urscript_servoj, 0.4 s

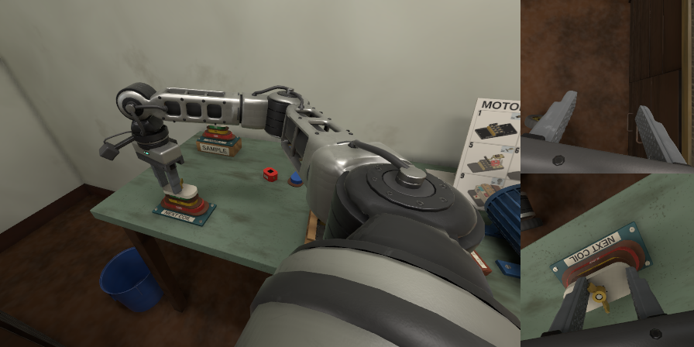R joints 88 52 -82 90 -91 97 -51, 486 -290 93, -1 -1 -100, 100 -3 -1, 44. L joints 62 95 -44 125 -99 116 118, 288 471 174, -2 40 -91, 100 5 0, 70. Torso joints 323. Base. Head -59 36. Camera 85 -75 412, 42 -69 -59, -86 -52 0
servoj([1.5312, 0.9147, -1.4334, 1.5663, -1.5959, 1.6860, -0.8947]) # right
rq_move(154) # right
servoj([1.0739, 1.6562, -0.7634, 2.1809, -1.7285, 2.0244, 2.0558]) # left
rq_move(93) # left
set_torso([0.323])
set_base([0.000, 0.000, 0.0000])
set_head([-1.0286, 0.6262])

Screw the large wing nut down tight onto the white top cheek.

servoj([1.5217, 0.9841, -1.4299, 1.6250, -1.5922, 1.6810, -0.9329]) # right
servoj([1.0578, 1.6612, -0.7586, 2.1833, -1.7299, 2.0124, 2.0579]) # left
set_torso([0.326])
set_base([0.000, 0.000, -0.0001])
set_head([-1.0259, 0.6259])
